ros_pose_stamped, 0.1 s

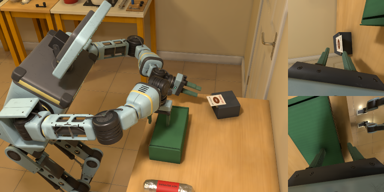R 533 12 99, -2 0 -100, -100 4 2, 71. L 681 227 124, 95 0 -32, -32 19 -93, 42. Base. Camera 754 -1032 1132, -20 75 -63, 97 22 -5
right_pose: {position: {x: 0.5326, y: 0.0124, z: 0.0991}, orientation: {x: 0.694, y: -0.720, z: -0.006, w: 0.008}}
right_gripper: {position: 0.0708}
left_pose: {position: {x: 0.6812, y: 0.2274, z: 0.1238}, orientation: {x: -0.516, y: 0.629, z: -0.371, w: 0.448}}
left_gripper: {position: 0.0418}
base: {forward: 0.0000, left: 0.0000, turn_left: 0.000}

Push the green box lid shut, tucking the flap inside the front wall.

right_pose: {position: {x: 0.5319, y: 0.0106, z: 0.1151}, orientation: {x: 0.697, y: -0.717, z: -0.013, w: 0.015}}
right_gripper: {position: 0.0705}
left_pose: {position: {x: 0.6958, y: 0.2325, z: 0.1160}, orientation: {x: -0.613, y: 0.578, z: -0.290, w: 0.454}}
base: {forward: 0.0002, left: 0.0002, turn_left: 0.000}
